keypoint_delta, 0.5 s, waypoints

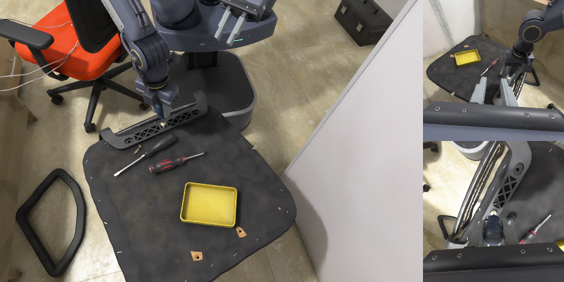R -118 635 482, 0 100 0, 90 0 -45, 30. L 59 438 576, -44 57 -69, -85 0 53, 26. Camera 1275, 5 86 51, 100 -6 0

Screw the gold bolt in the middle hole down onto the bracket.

R500507499525499476474499526 L500500500500500500500500500
